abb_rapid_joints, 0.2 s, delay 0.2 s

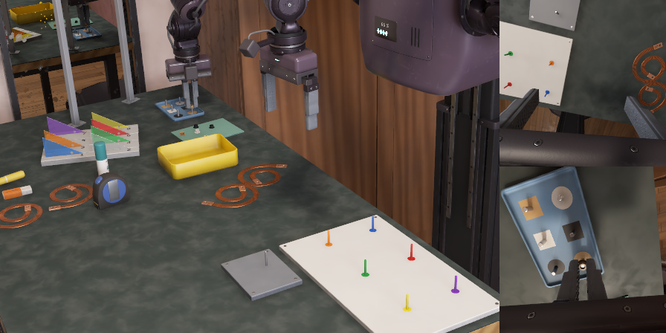R joints 7 110 -68 80 -32 28 12, 198 -704 32, 1 0 -100, -94 34 -1, 9. L joints 150 -1 -128 113 -31 42 -154, 374 -34 248, 0 0 -100, 0 -100 0, 110. Torso joints 708. Base. Camera 1212 1092 811, -50 -75 -43, -82 57 -6
T_ROB_R: MoveAbsJ [7.0,109.7,-67.5,79.8,-31.6,28.3,11.9], vmax, fine, tool0;
T_ROB_R: g_MoveTo 8.7;
T_ROB_L: MoveAbsJ [149.9,-1.5,-128.1,112.8,-30.9,42.1,-153.7], vmax, fine, tool0;
T_ROB_L: g_MoveTo 110.0;
Set_torso [707.6];
Set_base [0.0,0.0,0.0];

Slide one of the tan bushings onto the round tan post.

T_ROB_R: MoveAbsJ [6.6,108.1,-67.4,78.8,-31.3,27.6,11.7], vmax, fine, tool0;
T_ROB_R: g_MoveTo 0.0;
